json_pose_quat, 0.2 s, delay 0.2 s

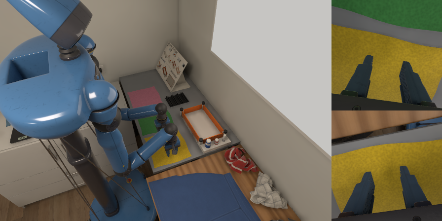R 381 -160 55, 0 0 -100, -100 8 0, 42. L 399 15 55, 0 0 -100, 100 -8 0, 44. Base. Camera 80 -816 1133, 28 66 -70, 91 -42 -4
{"right": {"position": [0.381, -0.160, 0.055], "rotation": [0.000, -0.677, 0.736, -0.001], "gripper": 0.042}, "left": {"position": [0.399, 0.015, 0.055], "rotation": [0.000, 0.736, 0.677, -0.002], "gripper": 0.044}, "base": [0.000, 0.000, 0.000]}

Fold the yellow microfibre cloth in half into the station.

{"right": {"position": [0.381, -0.160, 0.042], "rotation": [0.001, -0.676, 0.737, -0.001]}, "left": {"position": [0.398, 0.014, 0.042]}}
